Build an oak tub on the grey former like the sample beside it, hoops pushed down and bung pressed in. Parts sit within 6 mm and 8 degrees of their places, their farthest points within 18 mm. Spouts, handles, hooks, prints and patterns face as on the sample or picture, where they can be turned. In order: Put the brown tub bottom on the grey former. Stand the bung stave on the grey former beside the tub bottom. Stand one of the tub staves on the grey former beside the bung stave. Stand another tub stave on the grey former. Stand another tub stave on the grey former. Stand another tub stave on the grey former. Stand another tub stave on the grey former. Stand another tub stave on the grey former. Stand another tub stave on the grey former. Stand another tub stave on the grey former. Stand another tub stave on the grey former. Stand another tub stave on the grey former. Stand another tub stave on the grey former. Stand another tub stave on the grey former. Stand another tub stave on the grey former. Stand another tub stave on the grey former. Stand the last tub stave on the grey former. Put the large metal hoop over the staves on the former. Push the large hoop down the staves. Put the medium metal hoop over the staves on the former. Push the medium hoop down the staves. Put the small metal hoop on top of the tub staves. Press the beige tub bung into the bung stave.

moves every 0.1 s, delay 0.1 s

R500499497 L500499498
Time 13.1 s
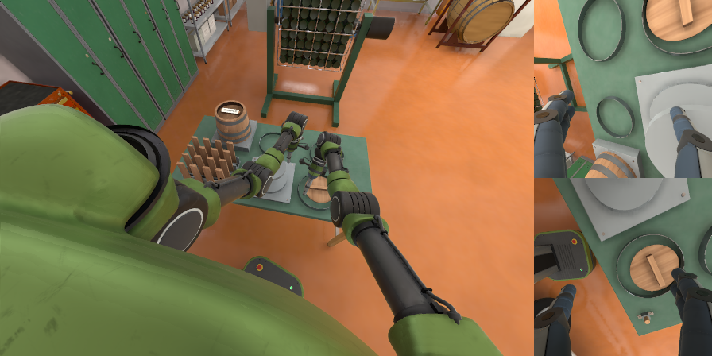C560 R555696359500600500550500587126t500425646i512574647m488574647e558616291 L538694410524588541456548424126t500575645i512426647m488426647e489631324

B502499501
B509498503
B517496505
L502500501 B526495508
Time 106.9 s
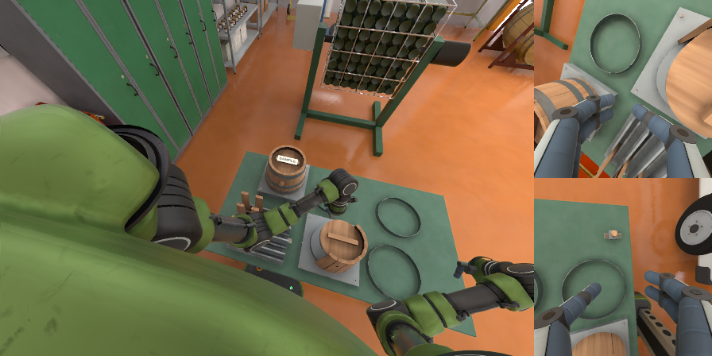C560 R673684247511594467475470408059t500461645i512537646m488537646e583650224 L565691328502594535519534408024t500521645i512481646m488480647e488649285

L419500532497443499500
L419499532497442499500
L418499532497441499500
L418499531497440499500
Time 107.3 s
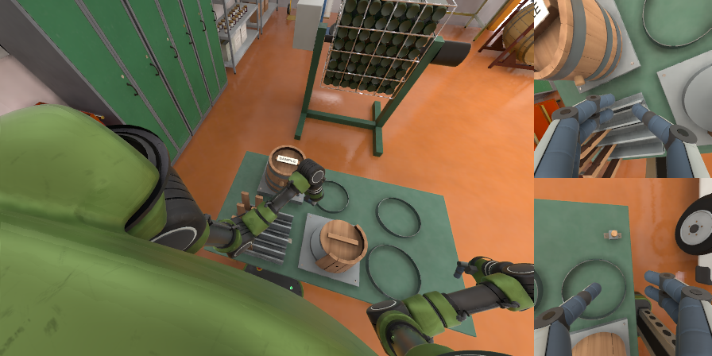C560 R673684247511594467475470408059t500461645i512537646m488537646e583650224 L535691340481595523577529443024t500521645i512481646m488480647e470654281

L418499531497439498500
L417498531498438498500
L417498531498438498500
L416499531498438498500
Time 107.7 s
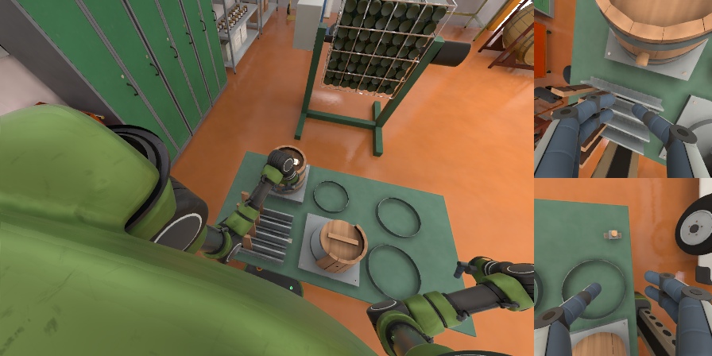C560 R674684247511594467475470408059t500461645i512537646m488537646e583650224 L508691350474597503596526506024t500521645i512481646m488480647e462655276

L416499531499438498500
L418499530500439498500
L426498527500446498500
L437499522500454498500
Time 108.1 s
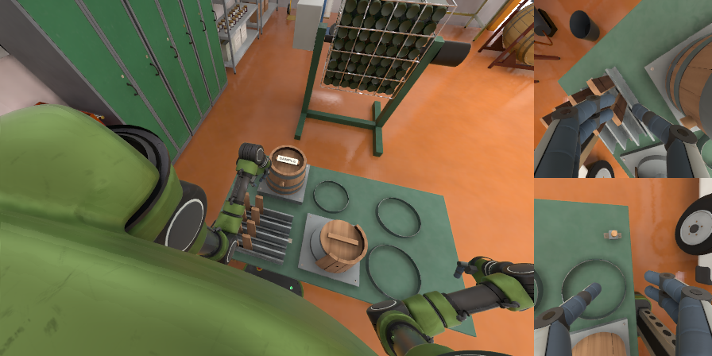C560 R674684247511594467475470408059t500461645i512537646m488537646e583650224 L482690359482597485571523566024t500521645i512481646m488480647e459655275

L453499516500466499500
L468499511501477500500
L482499506501487500500
hold
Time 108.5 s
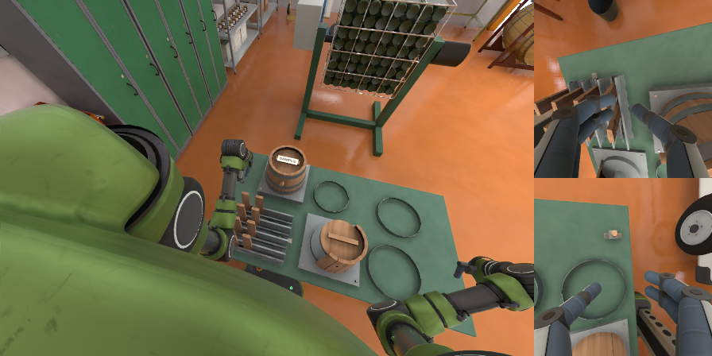C560 R674684247511594467475470408059t500461645i512537646m488537646e584650224 L470690363489598481548522585024t500521645i512481646m488480647e459655276

hold
L498500500500500501500
hold
hold
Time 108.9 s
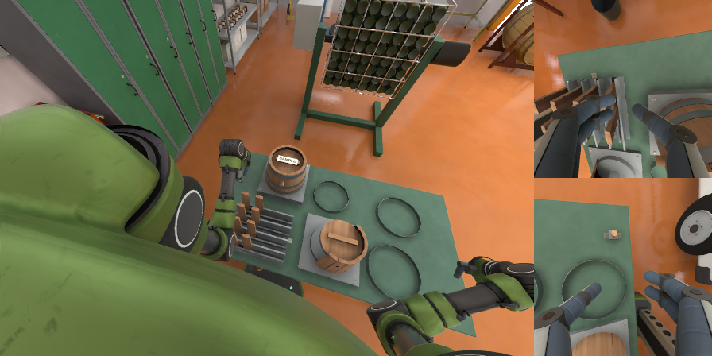C560 R674684247511594467475470408059t500461645i512537646m488537646e583650224 L469690364490598481545522586024t500521645i512481646m488480647e458655277

B498498501
B494491505
B487480510
B480470515
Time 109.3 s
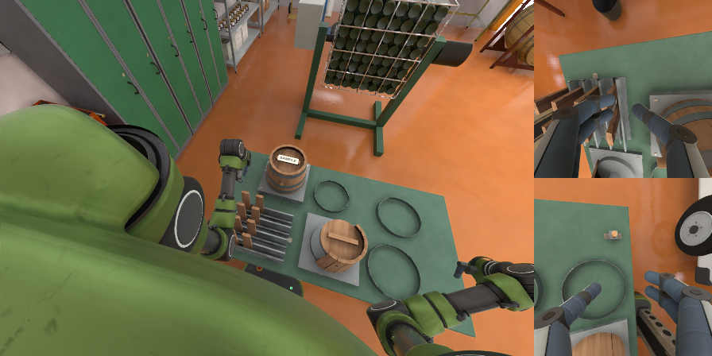C560 R674684246512593466474470408059t500461645i512537646m488537646e585650222 L469691363490597480546523586024t500521645i512481646m488480647e460655274

B474462519
B469455523
B466450526
B465447527
